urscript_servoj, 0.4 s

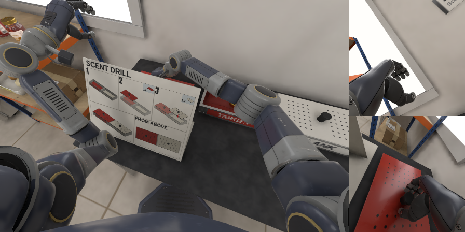R joints -5 72 -75 41 75 -50 -12, 617 128 27, -1 1 -100, 58 81 0, 45, tips 15 17 124, 21 77 125, 4 77 125, -13 77 122, -28 79 110. L joints 22 41 15 107 52 -70 -32, 578 320 345, 82 -21 -54, -52 13 -84, 46, tips 15 -16 124, 21 -77 126, 4 -77 125, -13 -78 122, -27 -80 109. Torso joints 526. Base. Head 5 57. Camera 104 7 573, 53 5 -84, 9 -100 0
servoj([-0.0954, 1.2571, -1.3119, 0.7239, 1.3086, -0.8641, -0.2074]) # right
rq_move(135) # right
set_thumb([0.015, 0.017, 0.124]) # right
set_index([0.021, 0.077, 0.125]) # right
set_middle([0.004, 0.077, 0.125]) # right
set_ring([-0.013, 0.077, 0.122]) # right
set_little([-0.028, 0.079, 0.110]) # right
servoj([0.3888, 0.7091, 0.2554, 1.8605, 0.9102, -1.2300, -0.5658]) # left
rq_move(132) # left
set_thumb([0.015, -0.016, 0.124]) # left
set_index([0.021, -0.077, 0.126]) # left
set_middle([0.004, -0.077, 0.125]) # left
set_ring([-0.013, -0.078, 0.122]) # left
set_little([-0.027, -0.080, 0.109]) # left
set_torso([0.526])
set_base([0.000, 0.000, 0.0000])
set_head([0.0872, 1.0024])

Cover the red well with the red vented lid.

servoj([-0.0957, 1.2566, -1.3120, 0.7242, 1.3076, -0.8635, -0.2071]) # right
rq_move(165) # right
set_thumb([0.015, 0.023, 0.124]) # right
set_index([0.021, 0.072, 0.125]) # right
set_middle([0.004, 0.072, 0.125]) # right
set_ring([-0.013, 0.070, 0.122]) # right
set_little([-0.027, 0.075, 0.110]) # right
rq_move(133) # left
set_thumb([0.014, -0.016, 0.125]) # left
set_little([-0.027, -0.079, 0.109]) # left
set_base([0.000, 0.000, 0.0002])
